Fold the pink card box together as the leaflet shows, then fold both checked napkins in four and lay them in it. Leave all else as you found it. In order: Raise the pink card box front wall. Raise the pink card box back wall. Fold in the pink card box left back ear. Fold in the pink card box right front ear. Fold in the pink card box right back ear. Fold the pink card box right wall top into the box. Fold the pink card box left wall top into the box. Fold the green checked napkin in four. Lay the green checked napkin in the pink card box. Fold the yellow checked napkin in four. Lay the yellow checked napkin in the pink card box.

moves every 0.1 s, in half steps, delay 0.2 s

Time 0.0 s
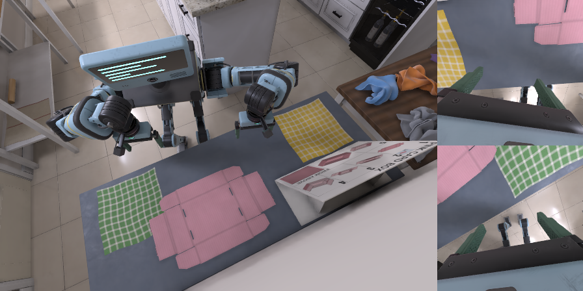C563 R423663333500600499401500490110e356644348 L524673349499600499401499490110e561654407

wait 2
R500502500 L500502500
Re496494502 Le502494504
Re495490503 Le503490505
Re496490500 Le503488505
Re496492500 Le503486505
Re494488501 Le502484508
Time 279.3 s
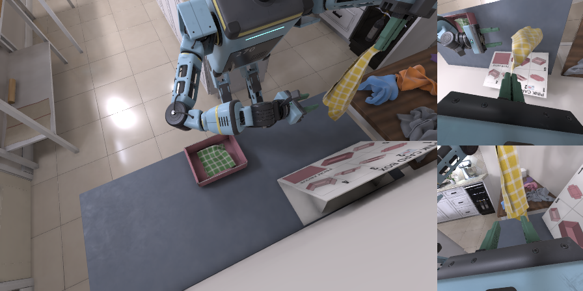C563 R578646368587525542543500410045e456657361 L604597370478592467597525505002e648596439

R531500513500486500500
R530502516500486500500
R526504516498486501500
R523504515498488501500
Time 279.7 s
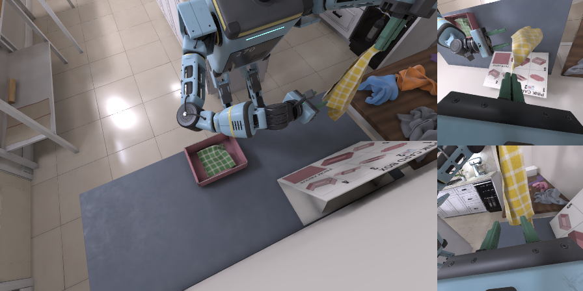C563 R585646371582525552554500416043e467656360 L604597370478592467597525505002e648596439

R521504514500490500500
R515504513500492500504
R508504507
R504502503500498500497
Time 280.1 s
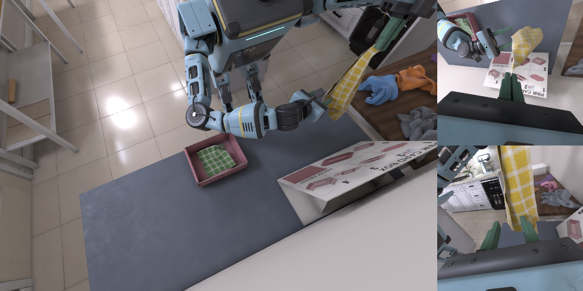C563 R590647374576526559561500421045e476657360 L604597370478592467597525505002e648596439

hold
hold
hold
hold
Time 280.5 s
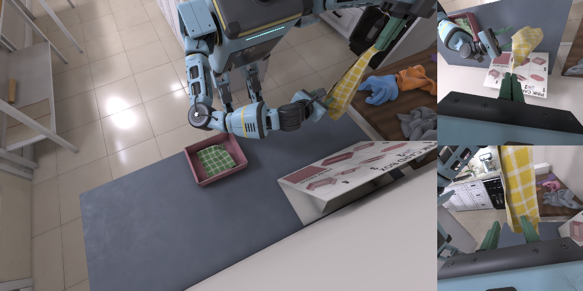C563 R591648375576526560562500422044e478657360 L604597370478592467597525505002e648596439

hold
R500500500500500500491
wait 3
R500500500500500500492
hold
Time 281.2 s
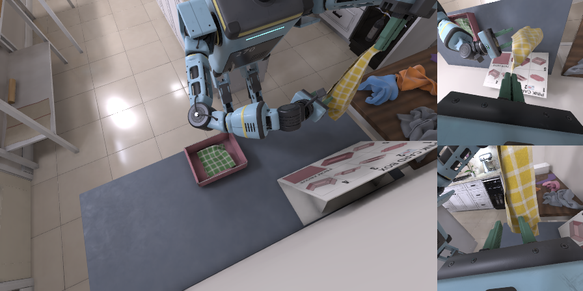C563 R591648375576526560562500422035e478657360 L604597370478592467597525505002e648596439

hold
hold
R500500500500500500491
hold
hold
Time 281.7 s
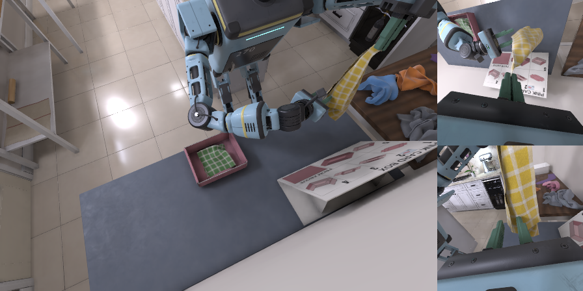C563 R591648375576526560562500422027e478657360 L604597370478592467597525505002e648596439

hold
R500500500500500500492
hold
hold
hold
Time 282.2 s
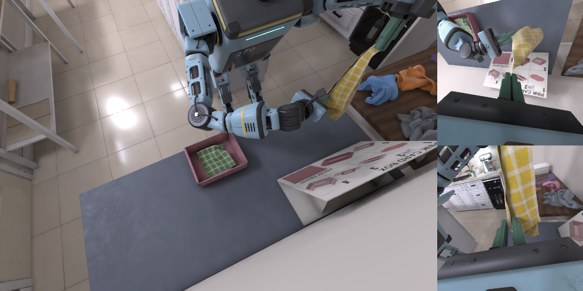C563 R591648375576526560562500422009e478657360 L604597370478592467597525505002e648596439

R500500500500500500490
hold
hold
hold
hold
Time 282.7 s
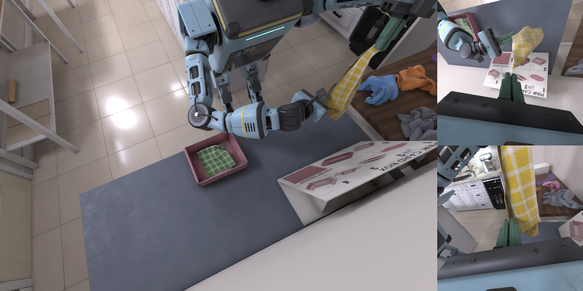C563 R591648375576526560562500422002e478657360 L604597370478592467597525505002e648596439

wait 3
R496500497499500503500 L500502500503498501500
R490500494496502506500 L502504499504494503500
R487500493495502507500 L502504499504490503500
R487500493496502506500 L503504501504488503500
R487500491496500509500 L503506501506486504500
R484500490494502510500e487474491 L503508501506484504500
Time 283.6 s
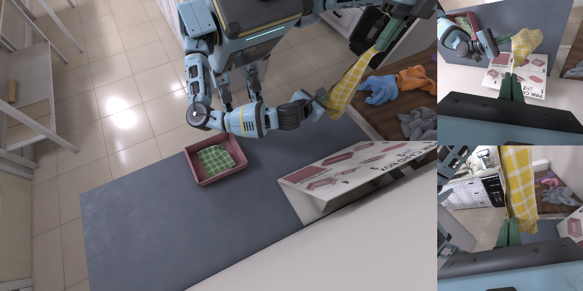C563 R589648373575530559561500421002e476655359 L604598370478592468596527510002e647596439

R483498488494502510500 L502508499506484504500
R481498489494502510500 L502508499506484504500
R480498487493502513500 L502510499509482504500
R480498487493502513500 L503512501509480504500
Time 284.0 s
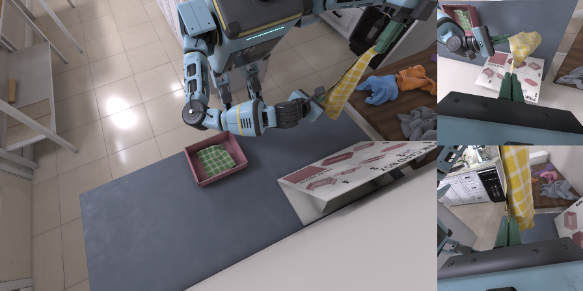C563 R586648371574537557561501420002e473651358 L604600370479593470593529522002e648596439

R480498487493502513500 L503512501509478504500
R478498487492504515500 L503512501509478504500e500494504
R477496485490504516500 L502514499509478504500e500494504
R477496485492502515500 L502514499507476505500e502502499
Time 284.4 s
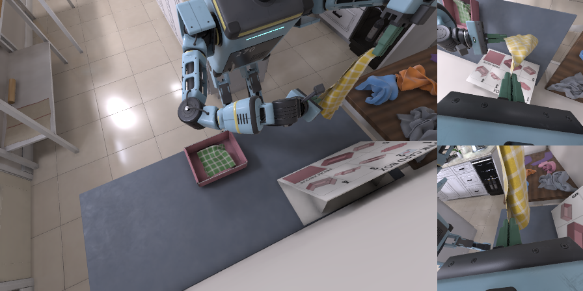C563 R581647369571546553559503419002e471646356 L605602370480594473588530538002e647597438

R477496485492502515500 L500514500509474504500
R477496485490502516500 L502516499509474504500
R477494485490504516500 L499518498508474503500
R479494484490504516500 L500518500508474503500
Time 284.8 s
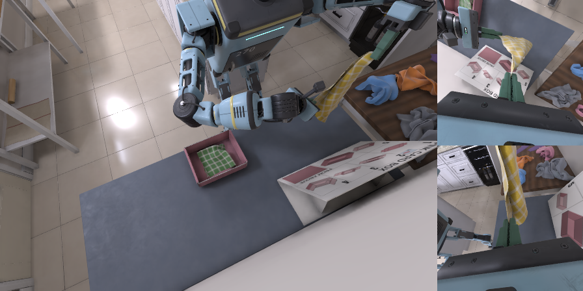C563 R576646366566558548557504418002e468639355 L605605370481595476578530555002e648596439

R477494485490504516500 L500518500509472504500
R476494483488504517500 L499518498511472504500
R476492483489502519500e499462498 L499520498511472504500
R478492482491502518500e502462499 L497520499509472504500
